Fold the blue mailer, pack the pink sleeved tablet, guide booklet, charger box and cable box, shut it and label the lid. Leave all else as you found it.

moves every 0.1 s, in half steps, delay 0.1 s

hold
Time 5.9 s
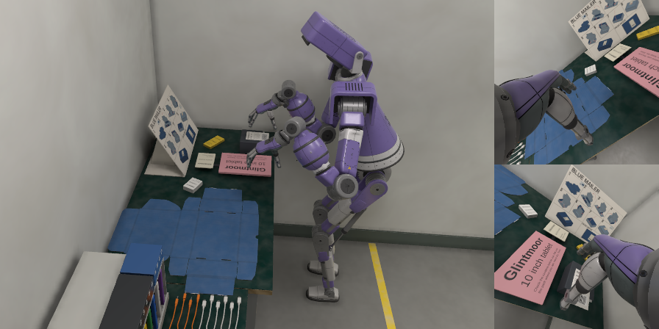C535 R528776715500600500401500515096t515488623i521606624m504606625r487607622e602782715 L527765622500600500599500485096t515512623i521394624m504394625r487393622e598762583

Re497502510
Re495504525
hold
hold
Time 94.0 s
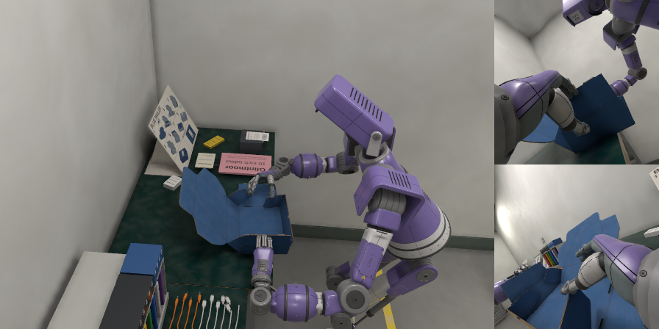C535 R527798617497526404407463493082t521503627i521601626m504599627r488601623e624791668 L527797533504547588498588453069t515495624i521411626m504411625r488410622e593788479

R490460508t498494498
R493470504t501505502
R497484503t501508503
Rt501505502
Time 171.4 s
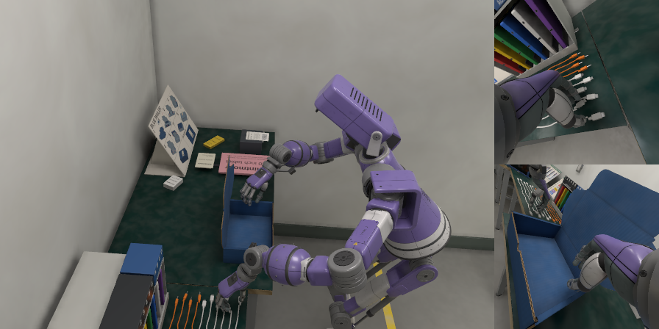C535 R516796599480597484428475436032t515523625i521570625m504571626r487571621e594781670 L499815491517599503596483521035t515478624i521428625m504428625r488428622e576736458

L497518499
L504514501500508500500
L507508502500516500500
L510504503500524500500
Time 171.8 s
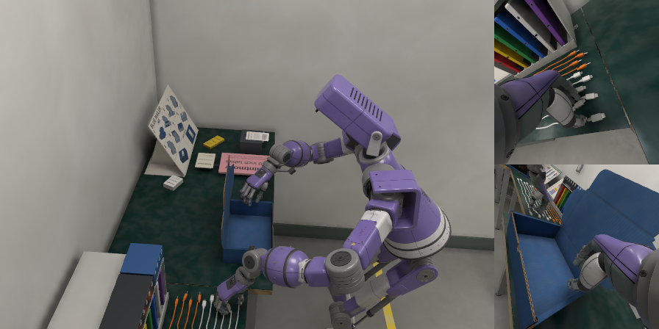C535 R516796599480597484428475436032t515523625i521570625m504571626r487571621e594781670 L499818491517599502597483519035t515478624i521428625m504428625r488428622e575737459

L514504504500528500500
L514500504500528500500
L511500502500524500500
L505500503500516500500
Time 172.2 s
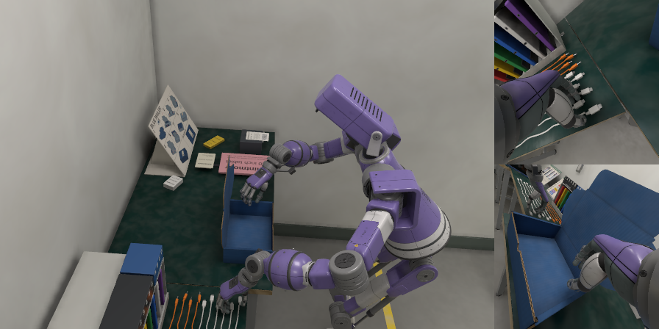C535 R516796599480597484428475436032t515523625i521570625m504571626r487571621e594781670 L501818491517599498599483500035t515478624i521428625m504428625r488428622e577737457

L503500501
L498492501
L496482499
L498474501
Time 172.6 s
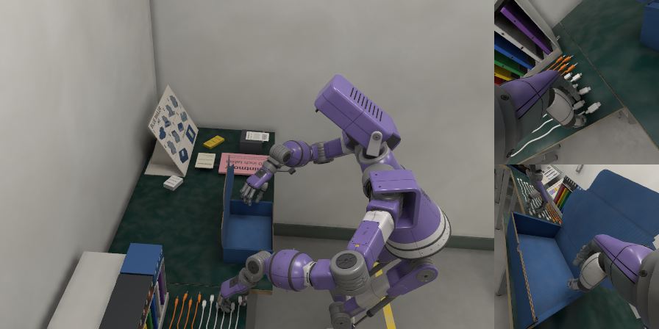C535 R516796599480597484428475436032t515523625i521570625m504571626r487571621e594781670 L502817492517599498598483496035t515478624i521428625m504428625r488428622e578737457

L504470505
L513458514501508504500
L520444529503516509500
L532442544506530517500
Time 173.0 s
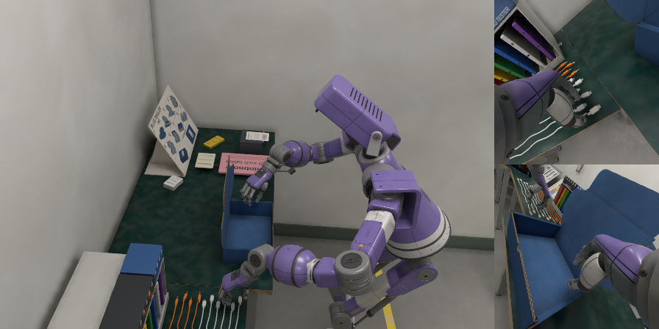C535 R516796599480597484428475436032t515523625i521570625m504571626r487571621e594781670 L503809494515599498599485492035t515478624i521428625m504428625r488428622e580735455

L538450557508540523500
L539458561508544523500
L536462555505540521500
L526472540506528517500
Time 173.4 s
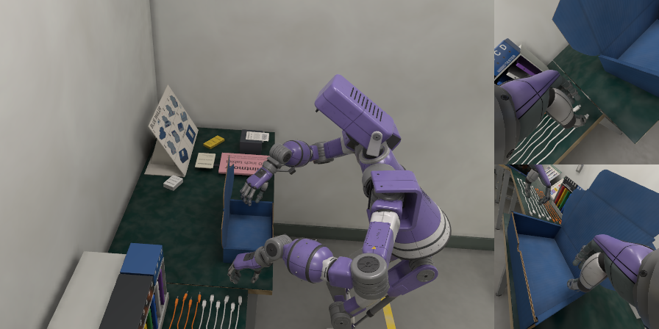C535 R516796599480597484428475436032t515523625i521570625m504571626r487571621e594781670 L510799505499600500594501465035t515478624i521428625m504428625r488428622e589733451

L517482526504518511500
L508492512501510504500
L501498504
L498500501502500499500
